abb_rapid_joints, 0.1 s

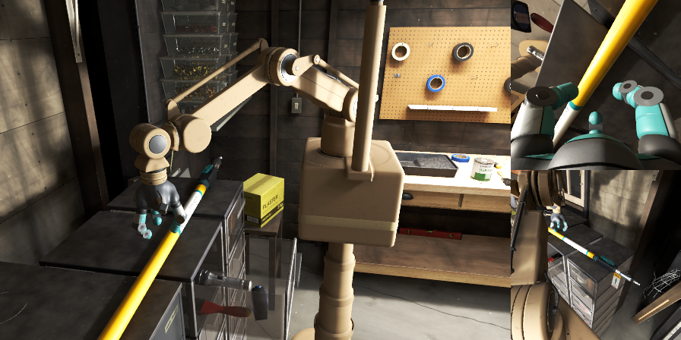R joints -52 66 113 0 90 48, 487 584 1304, 0 0 -100, 100 6 0, 53, tips 0 -37 119, 32 19 119, -32 18 120. Torso joints 510. Camera 106 1333 1767, 17 -91 -37, -98 -18 -1
MoveAbsJ [-52.0,65.8,113.4,-0.1,89.8,48.4], vmax, fine, tool0;
g_MoveTo 53.3;
Set_thumb [0.0,-37.4,119.4];
Set_index [32.3,18.6,119.4];
Set_middle [-31.7,18.3,119.6];
Set_torso [509.9];

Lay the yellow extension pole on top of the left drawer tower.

MoveAbsJ [-52.0,67.3,114.8,-0.1,89.8,48.4], vmax, fine, tool0;
g_MoveTo 72.3;
Set_thumb [0.0,-48.0,119.5];
Set_index [41.9,24.2,119.4];
Set_middle [-41.8,23.9,119.6];
